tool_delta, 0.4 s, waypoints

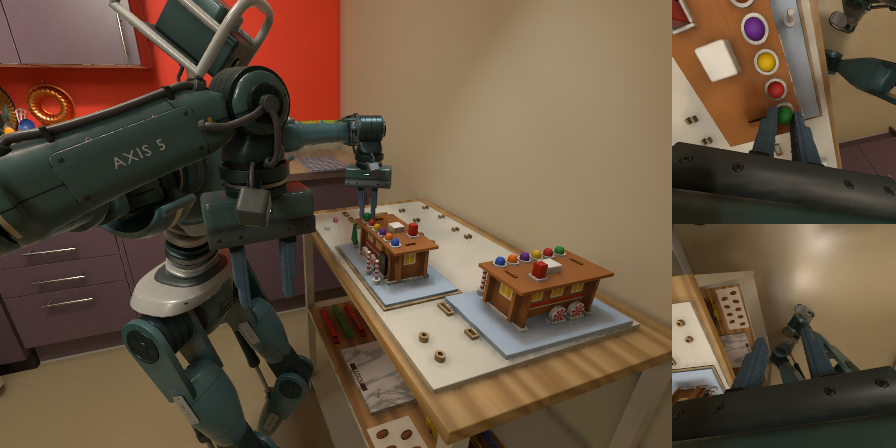R -83 224 339, 0 100 0, -91 0 -41, 40. L 79 305 814, 0 100 0, -98 0 19, 17. Base. Camera 446, 0 38 92, 100 0 0

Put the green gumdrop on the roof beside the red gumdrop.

L500500508500500500496 B500500500
